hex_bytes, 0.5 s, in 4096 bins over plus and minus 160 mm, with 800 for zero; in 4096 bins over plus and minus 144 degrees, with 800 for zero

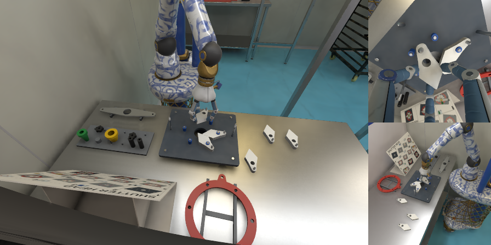R 61 500 501, -9 98 -15, 24 -13 -96, 47, tips 0 -31 146, 30 16 146, -25 15 146. Base. Camera 620, -1 73 68, 100 1 0

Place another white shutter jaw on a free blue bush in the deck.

9F97CC9107F97F47E4C6A80D7F28048008008007EE808804800800800
